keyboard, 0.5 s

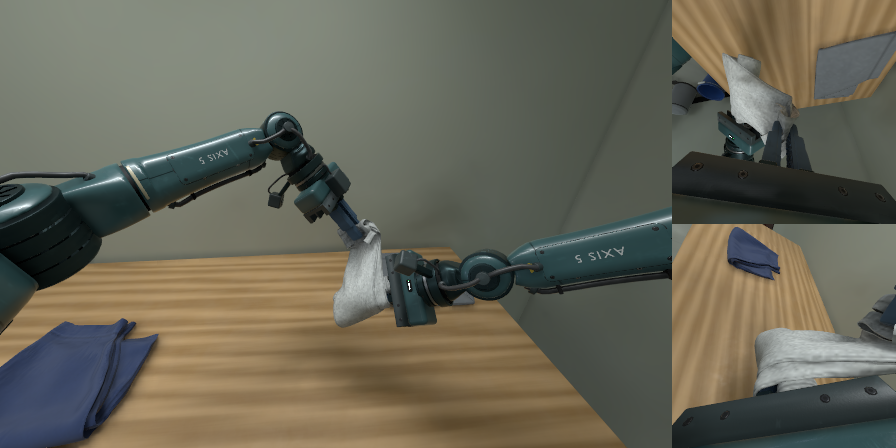R 45 333 346, -76 55 34, -8 -60 79, 4. L 37 230 414, 61 79 -4, 31 -19 93, 8. Base. Head -5 28. Camera 1350, 0 46 89, 100 0 0

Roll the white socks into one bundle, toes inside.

R> a1 i16 q11 l7 x4 L> d15 f19 w5 k1 e1 j1 x3
